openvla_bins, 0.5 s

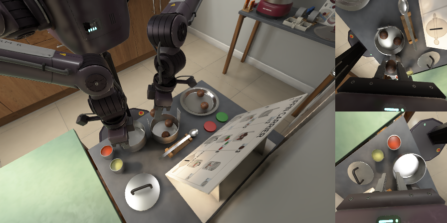R -144 103 562, 3 62 79, -20 -77 61, 26. L -39 2 583, -22 63 74, 12 77 -63, 30. Camera 612, -3 -62 -78

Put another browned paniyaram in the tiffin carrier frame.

128 128 128 128 128 128 61 129 135 138 128 128 128 66
